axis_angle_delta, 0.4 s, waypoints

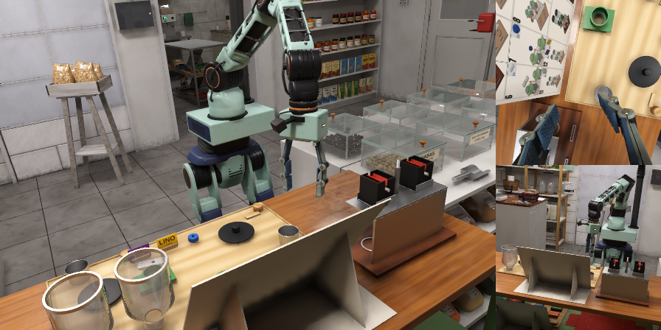R 609 -108 221, 4 -5 -100, -90 -44 -1, 72. Base. Camera 1256 -618 647, -80 45 -41, 52 85 -8

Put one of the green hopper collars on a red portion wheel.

position: -5.6 -13.7 -4.2; rotation: -0.10 -0.05 0.99 23.5
base: 0.0 0.0 0.0
